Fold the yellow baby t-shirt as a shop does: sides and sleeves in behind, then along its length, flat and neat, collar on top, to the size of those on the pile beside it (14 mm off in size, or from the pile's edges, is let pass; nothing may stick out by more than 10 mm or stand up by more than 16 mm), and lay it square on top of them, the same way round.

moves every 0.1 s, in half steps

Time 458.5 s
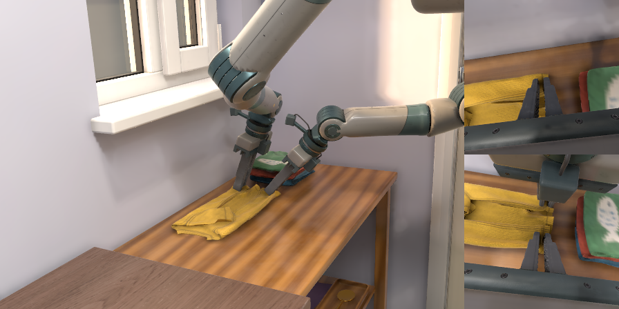C516 R519623591442575532549500587010e642563560 L498624603469593518549500587010e502531513

hold
R504502502500500500497 L504502500500500500497
L502502500
R504502502500500500495 L502502500500500500495
hold
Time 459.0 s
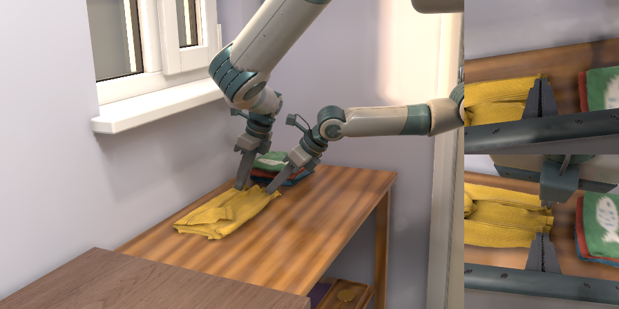C516 R519623591442575532549500587002e642563560 L498624603469593518549500587002e503531514

hold
R502502500 L502502498
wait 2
R502496500 L502498498
R502492500 L502492498
R502486500 L502486500
R502480502 L502480500
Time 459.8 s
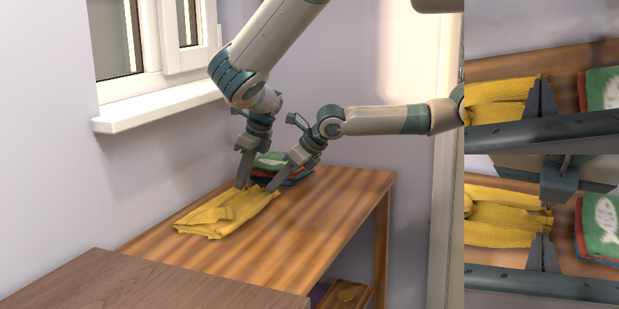C516 R519622591443575532549500587002e642563560 L498623603469593518549500587002e502530514

R504476500 L502476500
R504474500 L502474498
R504472500 L502472500
R502470502502500498500 L502470500
R502468502 L502468502
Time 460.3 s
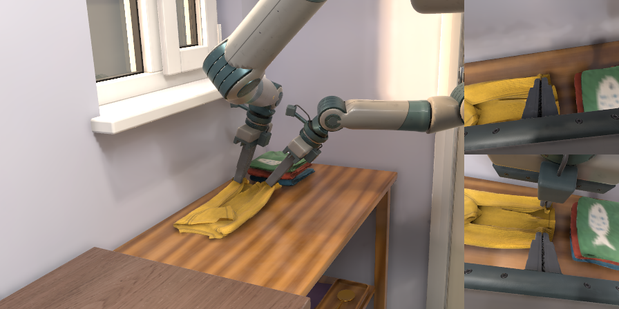C516 R520617592443575532549500587002e643563560 L498618603469593518549500587002e500529513

R502468502 L504466504502500498500
R504466502 L504464504
R504464504 L504464504
R506462506502502500500 L506464504
R506460508 L508462506502500500500
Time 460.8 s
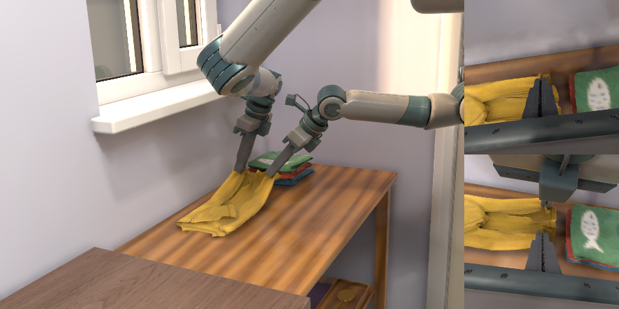C516 R520610592443576533549499587002e643563561 L499611604470593519549498587002e497526513

R508458510504500498500 L510458510
R510456514 L510456514504500498500
R513458518504500498500 L513456518
R515462522 L515460522
R517470524504500498500 L519468525502500498500
